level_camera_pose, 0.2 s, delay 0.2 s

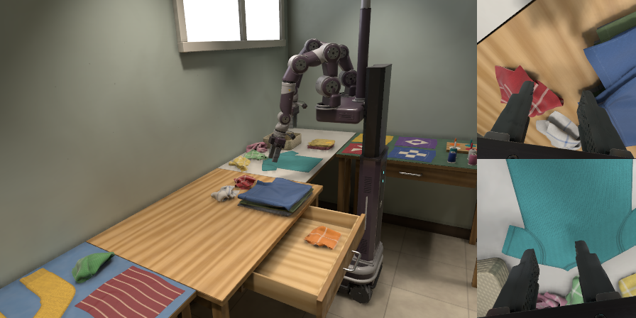R 317 473 1988, 0 100 0, -54 0 -84, 41. L 148 556 1619, -29 96 -2, 25 5 -97, 49. Base. Camera 1485, -2 32 95, 100 7 0
R579618747500600500446500416041 L537639655471596498525505403049 B500500500

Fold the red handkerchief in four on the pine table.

L533643657459591497542516411045
